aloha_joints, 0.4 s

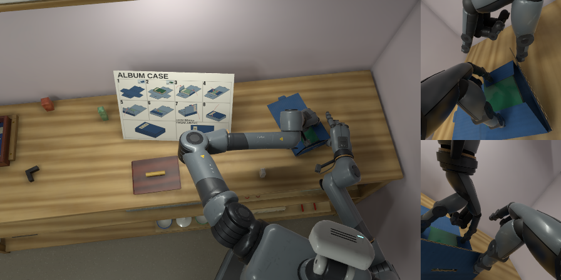R joints 20 16 -45 101 -24 -37 49, 614 55 879, 59 26 -77, 69 33 64, 67, tips 18 -11 122, 29 101 125, 6 44 75, -13 40 67. L joints 48 62 -65 111 46 -50 42, 599 136 821, 0 1 -100, -89 45 0, 56, tips 15 3 123, 28 -95 125, 6 -44 73, -13 -41 66. Torso joints 590. Base. Camera -114 195 2209, 34 17 -93, 44 -90 0
[0.845, 1.079, -1.126, 1.929, 0.802, -0.865, 0.735, 0.58, 0.015, 0.003, 0.123, 0.028, -0.095, 0.125, 0.006, -0.044, 0.073, -0.013, -0.041, 0.066, 0.345, 0.282, -0.779, 1.755, -0.414, -0.646, 0.859, 0.70, 0.018, -0.011, 0.122, 0.029, 0.101, 0.125, 0.006, 0.044, 0.075, -0.013, 0.040, 0.067, 0.590, 0.000, 0.000, 0.000]

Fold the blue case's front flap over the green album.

[0.834, 1.076, -1.131, 1.923, 0.787, -0.853, 0.739, 0.57, 0.017, 0.002, 0.123, 0.028, -0.094, 0.125, 0.006, -0.044, 0.073, -0.013, -0.041, 0.065, 0.338, 0.156, -0.774, 1.592, -0.844, -0.668, 1.181, 0.71, 0.019, -0.013, 0.122, 0.029, 0.105, 0.124, 0.006, 0.044, 0.075, -0.013, 0.040, 0.066, 0.588, 0.000, 0.000, 0.000]
